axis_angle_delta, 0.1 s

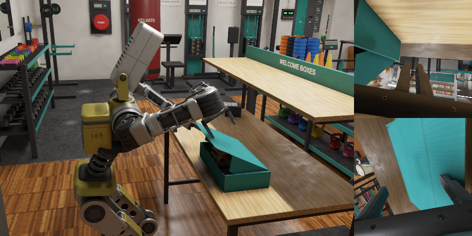R 470 -45 229, 53 -2 -85, -85 3 -53, 101. L 487 249 111, 83 -21 -52, 31 95 10, 11. Base. Camera -65 -1321 750, 23 91 -33, 97 -24 2

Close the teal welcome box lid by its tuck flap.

right position: 0.0 0.0 0.0; gripper: 10.1
left position: 0.7 0.2 -0.1; rotation: 0.53 0.47 -0.70 8.5
base: 0.0 0.0 0.0
